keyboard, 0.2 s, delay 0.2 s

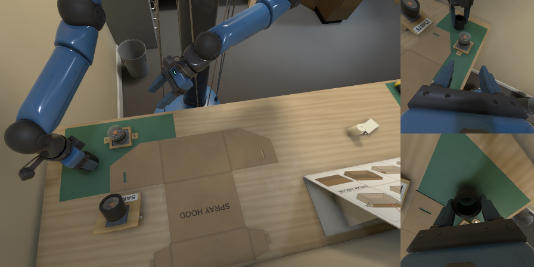R -349 609 140, 0 100 0, -85 0 52, 58. L -117 520 333, -70 60 -38, -47 0 88, 59. Base. Camera 649, 5 93 37, 100 -5 0

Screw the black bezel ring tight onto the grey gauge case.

R> d20 r29 w24 x10
